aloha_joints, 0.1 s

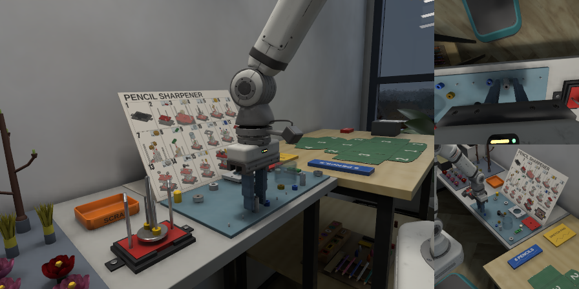R joints -3 11 135 0 33 14, 411 20 32, 1 0 -100, 18 98 0, 28. Torso joints 390. Camera 184 458 245, 57 -80 -19, -82 -58 -5
[-0.058, 0.199, 2.364, -0.004, 0.572, 0.237, 0.26, 0.390]

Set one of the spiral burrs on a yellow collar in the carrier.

[-0.057, 0.196, 2.365, -0.004, 0.575, 0.236, 0.00, 0.390]
